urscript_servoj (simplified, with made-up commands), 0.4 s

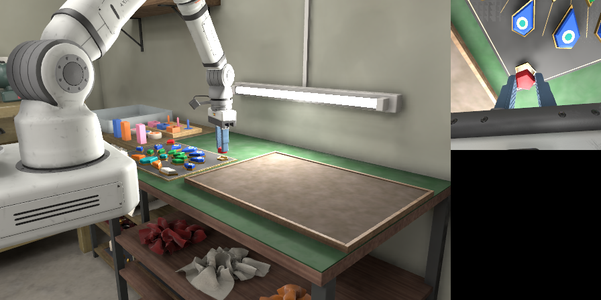R joints -25 47 100 0 33 33, 562 229 48, 0 0 -100, 15 99 0, 28. Torso joints 508. Base. Camera -53 -733 355, 53 81 -27, 83 -55 -3
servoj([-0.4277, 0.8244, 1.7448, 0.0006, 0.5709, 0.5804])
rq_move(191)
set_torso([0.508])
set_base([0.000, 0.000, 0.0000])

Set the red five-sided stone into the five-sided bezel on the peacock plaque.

servoj([-0.4279, 0.8568, 1.7408, 0.0006, 0.5424, 0.5719])
rq_move(214)
